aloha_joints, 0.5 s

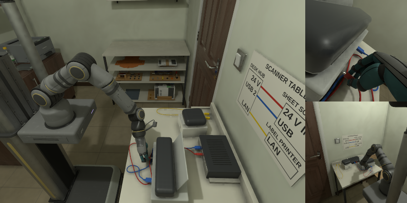R joints 11 49 8 101 105 -44 -27, 510 -133 814, 21 -1 -98, -3 -100 0, 6, tips 12 28 105, 21 46 105, 5 47 105. Torso joints 578. Base. Camera 573 -597 1494, -5 81 -59, 100 4 -2
[0.187, 0.855, 0.147, 1.769, 1.833, -0.774, -0.466, 0.07, 0.012, 0.028, 0.105, 0.021, 0.046, 0.105, 0.005, 0.047, 0.105, 0.578, 0.000, 0.000, 0.000]

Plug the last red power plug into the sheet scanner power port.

[0.198, 0.871, 0.161, 1.729, 1.872, -0.794, -0.496, 0.00, 0.015, 0.051, 0.095, 0.018, 0.035, 0.100, 0.004, 0.039, 0.100, 0.578, 0.000, 0.000, 0.000]
